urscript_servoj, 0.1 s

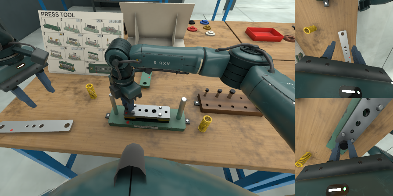R joints 82 8 -87 88 -98 92 132, 432 37 932, 0 0 -100, -80 -60 0, 24. L joints 127 60 -120 116 -73 85 -67, 399 271 1041, 0 0 -100, -89 46 0, 52. Torso joints 399. Base. Head -5 48. Camera 108 -7 1325, 67 -6 -74, -9 -100 0
servoj([1.4300, 0.1469, -1.5103, 1.5380, -1.7125, 1.6046, 2.3088]) # right
rq_move(199) # right
servoj([2.2104, 1.0472, -2.0888, 2.0181, -1.2770, 1.4852, -1.1754]) # left
rq_move(135) # left
set_torso([0.399])
set_base([0.000, 0.000, 0.0000])
set_head([-0.0875, 0.8367])

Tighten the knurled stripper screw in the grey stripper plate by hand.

servoj([1.4143, 0.1501, -1.4868, 1.5404, -1.7295, 1.6204, 2.7834]) # right
rq_move(255) # right
servoj([2.2101, 1.0460, -2.0887, 2.0183, -1.2770, 1.4849, -1.1743]) # left
set_base([0.000, 0.000, 0.0003])
